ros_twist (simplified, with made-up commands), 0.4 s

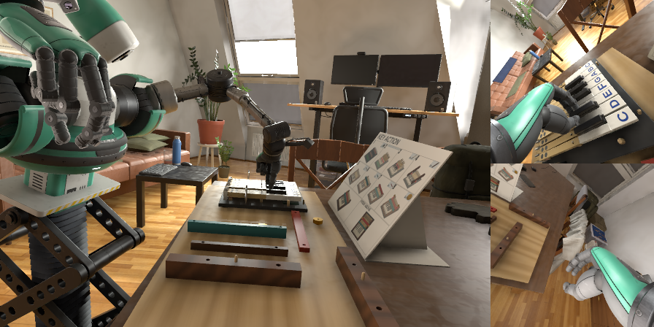R 421 -382 303, 1 0 -100, 100 -1 1, 21, tips 15 29 125, 24 65 126, 7 65 126, -10 40 66, -21 39 60. L 504 349 71, -6 3 -100, 30 -95 -5, 6, tips 15 -36 124, 24 -57 125, 6 -58 125, -10 -43 56, -22 -42 51. Base. Camera 712 -678 352, -28 94 -20, 96 29 5

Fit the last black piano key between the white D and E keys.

right_twist: {linear: {x: 0.000, y: 0.000, z: 0.000}, angular: {x: 0.00, y: 0.00, z: 0.00}}
right_gripper: {position: 0.021}
right_thumb: {thumb_x: 0.000, thumb_y: 0.000, thumb_z: 0.000}
right_index: {index_x: 0.000, index_y: 0.000, index_z: 0.000}
right_middle: {middle_x: 0.000, middle_y: 0.000, middle_z: 0.000}
right_ring: {ring_x: 0.000, ring_y: 0.000, ring_z: 0.000}
right_little: {little_x: 0.000, little_y: 0.000, little_z: 0.000}
left_twist: {linear: {x: 0.001, y: 0.000, z: -0.002}, angular: {x: 0.00, y: 0.00, z: 0.00}}
left_gripper: {position: 0.000}
left_thumb: {thumb_x: -0.003, thumb_y: 0.022, thumb_z: 0.009}
left_index: {index_x: 0.003, index_y: -0.013, index_z: 0.005}
left_middle: {middle_x: 0.001, middle_y: -0.008, middle_z: 0.003}
left_ring: {ring_x: 0.000, ring_y: 0.000, ring_z: 0.000}
left_little: {little_x: 0.000, little_y: 0.000, little_z: 0.000}
cmd_vel: {linear: {x: 0.000, y: 0.000}, angular: {z: 0.000}}
